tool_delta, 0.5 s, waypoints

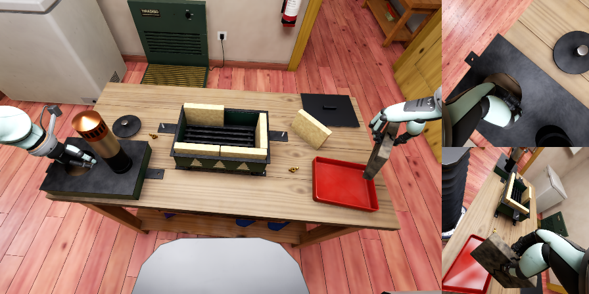R 358 368 245, 24 97 -10, -78 25 58, 14, tips 13 25 104, 20 52 105, 5 52 105. L -369 540 276, 83 55 -8, 55 -84 -4, 0, tips 14 -42 99, 21 -51 107, 7 -50 108. Base. Camera 599, 0 85 52, 100 0 0

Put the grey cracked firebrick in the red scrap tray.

R501478592510493456486t502519493i498490496m500492497 L500501499500500500501t501495498i498511497m499509496
